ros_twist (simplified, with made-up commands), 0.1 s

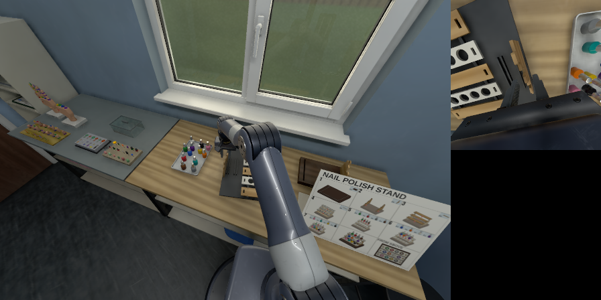R 563 365 108, -1 0 -100, -18 98 0, 30. Base. Camera 16 180 810, 63 21 -75, 32 -95 0

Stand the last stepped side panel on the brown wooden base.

twist: {linear: {x: -0.001, y: 0.003, z: -0.119}, angular: {x: 0.00, y: 0.00, z: 0.00}}
gripper: {position: 0.030}
cmd_vel: {linear: {x: 0.000, y: 0.000}, angular: {z: 0.00}}
